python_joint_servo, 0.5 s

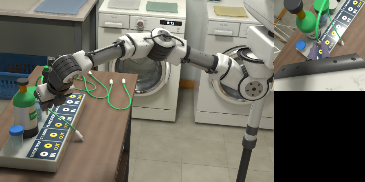R joints 13 113 -111 54 85 -92 95, 950 33 1029, 30 -51 -81, -86 -52 1, 14. Torso joints 597. Base. Camera 894 1297 1735, -17 -87 -46, -99 16 5
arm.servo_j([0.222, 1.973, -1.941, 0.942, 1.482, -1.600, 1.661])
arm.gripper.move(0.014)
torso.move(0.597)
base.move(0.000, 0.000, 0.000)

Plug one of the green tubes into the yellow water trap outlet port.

arm.servo_j([0.303, 1.894, -1.980, 1.361, 1.074, -1.466, 1.867])
arm.gripper.move(0.000)
